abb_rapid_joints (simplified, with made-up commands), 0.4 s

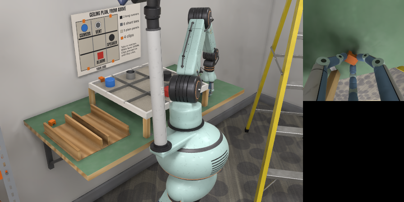R joints 65 42 99 9 37 65, 208 -479 33, 1 0 -100, -73 -68 0, 27, tips 0 -26 147, 16 8 148, -18 9 148. Torso joints 303. Base. Camera -815 957 891, 64 -61 -47, -69 -73 0
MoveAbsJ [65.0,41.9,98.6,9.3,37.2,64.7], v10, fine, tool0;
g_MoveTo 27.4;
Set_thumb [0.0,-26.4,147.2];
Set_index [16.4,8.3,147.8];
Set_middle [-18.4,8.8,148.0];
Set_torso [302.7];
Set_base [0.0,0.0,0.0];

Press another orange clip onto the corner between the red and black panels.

MoveAbsJ [66.4,30.7,102.2,7.6,44.6,76.0], v300, fine, tool0;
g_MoveTo 12.8;
Set_thumb [0.0,-17.6,144.3];
Set_index [2.2,2.4,141.7];
Set_middle [-3.9,3.4,141.7];
